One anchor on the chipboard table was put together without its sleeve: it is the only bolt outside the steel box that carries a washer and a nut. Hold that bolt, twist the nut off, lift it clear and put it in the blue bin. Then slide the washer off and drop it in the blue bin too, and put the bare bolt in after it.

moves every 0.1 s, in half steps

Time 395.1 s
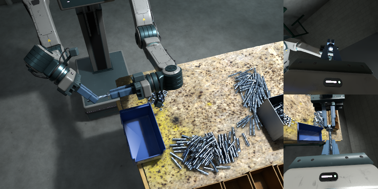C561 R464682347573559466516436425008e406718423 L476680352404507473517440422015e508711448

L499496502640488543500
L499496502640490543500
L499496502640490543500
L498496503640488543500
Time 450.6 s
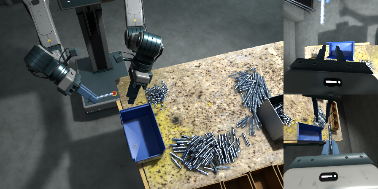C561 R464682347573559466516436425008e406718423 L491692355469582453483544588032e496710445

L455362517474514505500
L447390515468512509500
L441428513468510513500
L445472507471508516500
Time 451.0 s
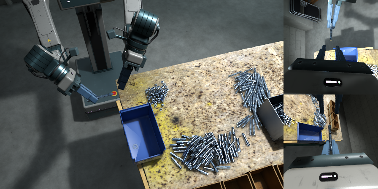C561 R464682347573559466516436425008e406718423 L484675357463574444487555582032e494705444

L457502501478504516500
L475512497486502512500
hold
hold
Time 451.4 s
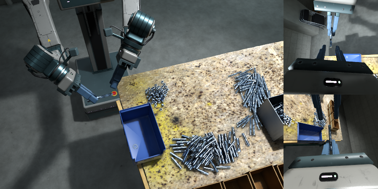C561 R464682347573559466516436425008e406718423 L478675357456564437484563576032e491711445

hold
hold
L486506495
L473514483497500500500
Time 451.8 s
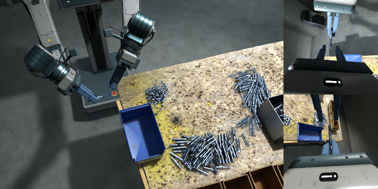C561 R464682347573559466516436425008e406718423 L477675356456563437484564575032e491712446

L463524473
L461528469
L465528470
L475524474
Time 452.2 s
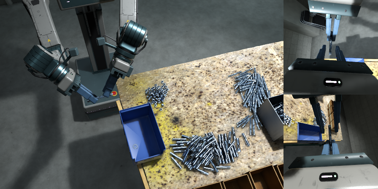C561 R464682347573559466516436425008e406718423 L471680351455563436484564575032e486713446

L485514484
L493506492
hold
L500498503500500500468
hold
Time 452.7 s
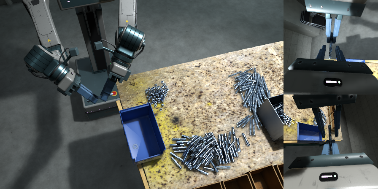C561 R464682347573559466516436425008e406718423 L469682349455563436483564575032e484713446

hold
hold
hold
hold
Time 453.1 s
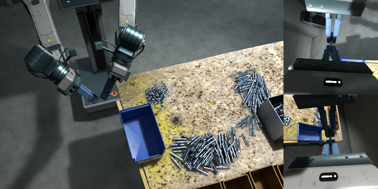C561 R464682347573559466517436425008e406718423 L470682349455563436483564575008e484713446

hold
hold
R500496503500500500532
hold
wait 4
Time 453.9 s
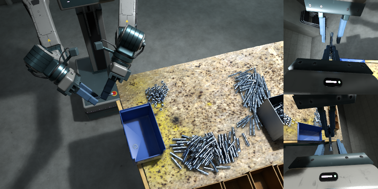C561 R464682347573559466517436425040e406718423 L470682349455563436484564575008e484713446

hold
hold
R490494503500500500520 L509496504
R473490503 L527496510
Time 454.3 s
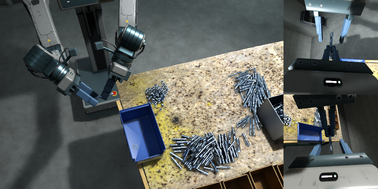C561 R464682347573559466517436425060e406718423 L470682349455563436484564575008e485713446

R453482503 L550508517502496497500
R438478504 L569530521506492492500
R429474505 L573560519513486485500
R422474505 L567586514518482479500
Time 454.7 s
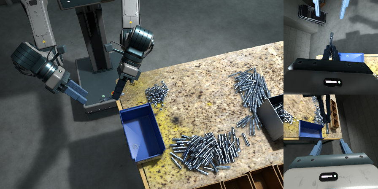C561 R454679348573559466517436425060e400718420 L481688352462567437483562577008e490716447

R425474504 L556606509523478472500
R430478503 L550616507524474471500
R448482504 L546620504525474469500
L548620506525474469500
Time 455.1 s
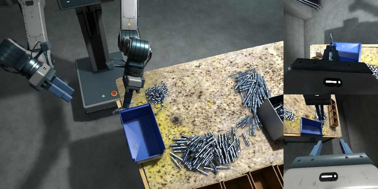C561 R444676348573559466516436425060e391717418 L488704352479578442482556581008e487722450

L550618507525474469500
R499496504 L551618508525474469500
L548616508525474469500
L546610509524474471500
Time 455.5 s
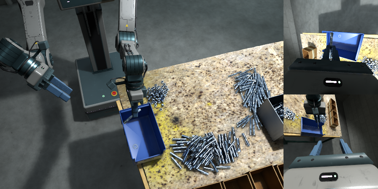C561 R443676348573559466517436425060e389717417 L496726352503588453479546586008e483726453

L538596508522478474500
L531576508515482479500
L522552507511488486500
hold
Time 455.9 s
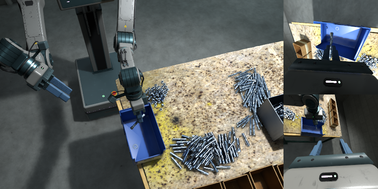C561 R443676348573559466517436425060e389717417 L501738353518591462475541588008e481729454

L506510505
hold
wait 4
R501496506
R501494506
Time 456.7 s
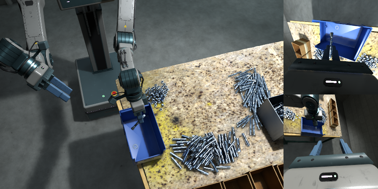C561 R443676348573559466517436425060e389717417 L502739353519591463475541588008e481729454

hold
hold
hold
hold
L505518494
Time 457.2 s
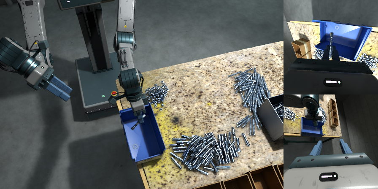C561 R443675348573559466517436425060e390717417 L502739353519591463475541588008e481729454

L509540484501498498500
L516572472
L518594461
L522610457500500500500
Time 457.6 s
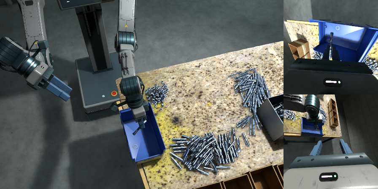C561 R443675349573559466517436425060e390717417 L503748349520591464475540588008e483729454

L520616455
L520608460
L516594465
L516574472
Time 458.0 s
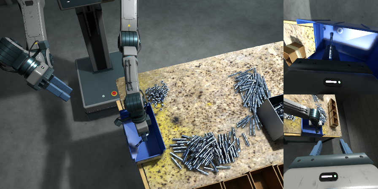C561 R443675348573559466517436425060e390717417 L506766341520591464475540588008e487725452

L513558479499500502518
L508536489
hold
hold
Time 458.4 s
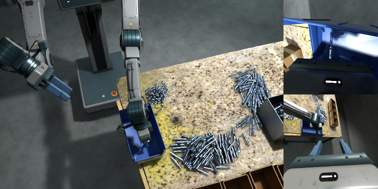C561 R443675348573559466517436425060e390717417 L508774338519591464474540588008e490720449

hold
hold
hold
hold
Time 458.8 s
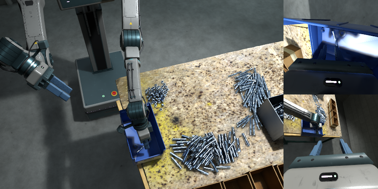C561 R443675349573559466517436425060e390717417 L508774338519591464474540588026e490720449

L497480510
L493460520498502499500
L486432532
L482410541
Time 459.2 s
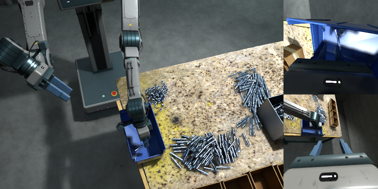C561 R443675348573559466517436425060e390717417 L507770340519591463475541588026e488724451

L480392547
L480384550
L481380553
L481378553500500500540
